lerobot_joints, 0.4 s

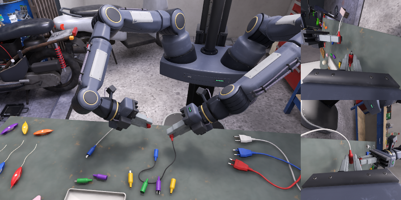R joints 28 67 27 55 0 90 -24, 538 -192 74, -35 74 -58, -13 57 81, 13. L joints 5 65 28 86 5 18 20, 555 -101 67, 18 -74 -65, -30 59 -75, 13. Torso joints 512. Camera 1035 -60 597, -75 -18 -63, -24 97 0
{"right_j1.pos": 28.3, "right_j2.pos": 66.5, "right_j3.pos": 27.2, "right_j4.pos": 54.8, "right_j5.pos": 0.4, "right_j6.pos": 89.7, "right_j7.pos": -24.2, "right_grip.pos": 12, "left_j1.pos": 4.7, "left_j2.pos": 64.6, "left_j3.pos": 28.4, "left_j4.pos": 86.1, "left_j5.pos": 5.2, "left_j6.pos": 18.0, "left_j7.pos": 20.4, "left_grip.pos": 12, "t1.pos": 511.6}

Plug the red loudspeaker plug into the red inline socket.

{"right_j1.pos": 33.6, "right_j2.pos": 70.6, "right_j3.pos": 31.4, "right_j4.pos": 60.0, "right_j5.pos": 9.6, "right_j6.pos": 90.3, "right_j7.pos": -23.8, "right_grip.pos": 0, "left_j1.pos": 20.9, "left_j2.pos": 76.7, "left_j3.pos": 46.4, "left_j4.pos": 90.5, "left_j5.pos": 3.5, "left_j6.pos": 9.8, "left_j7.pos": 6.9, "left_grip.pos": 0, "t1.pos": 511.6}
